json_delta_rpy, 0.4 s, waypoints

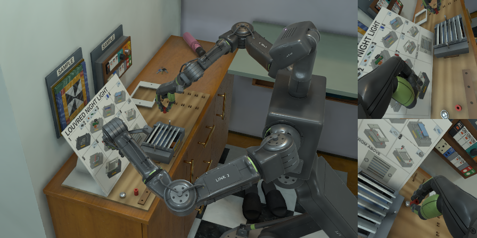R 527 -168 120, 5 1 -100, 100 -5 5, 5, tips 16 35 124, 23 55 126, 6 56 125, -10 43 56, -22 42 51. L 572 176 144, 0 0 -100, -46 89 0, 0, tips 21 -44 80, 18 -46 124, 6 -44 74, -10 -40 66, -23 -39 60. Base. Camera 60 1225 1181, 22 -76 -61, -96 -29 2

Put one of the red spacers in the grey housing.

{"right": {"position": {"x": -30.2, "y": 29.7, "z": -5.3}, "rotation": {"roll": -0.1, "pitch": -0.4, "yaw": 0.0}, "grip": 0.00, "thumb": {"thumb_x": 1.7, "thumb_y": 15.3, "thumb_z": -4.9}, "index": {"index_x": -1.5, "index_y": -8.2, "index_z": -3.2}, "middle": {"middle_x": 0.1, "middle_y": -6.8, "middle_z": -3.1}, "ring": {"ring_x": 0.2, "ring_y": -0.4, "ring_z": 0.0}, "little": {"little_x": 1.1, "little_y": -1.8, "little_z": 1.6}}, "left": {"position": {"x": 0.1, "y": 0.7, "z": -0.2}, "rotation": {"roll": -0.1, "pitch": 0.0, "yaw": 0.5}, "thumb": {"thumb_x": 0.7, "thumb_y": -0.5, "thumb_z": -0.1}, "index": {"index_x": -0.3, "index_y": -2.2, "index_z": 0.5}, "middle": {"middle_x": -0.1, "middle_y": 0.6, "middle_z": 0.4}, "ring": {"ring_x": -0.2, "ring_y": -0.2, "ring_z": 0.1}, "little": {"little_x": 0.0, "little_y": 0.0, "little_z": -0.1}}, "base": {"forward": -0.3, "left": 0.0, "turn_left": 0.0}}
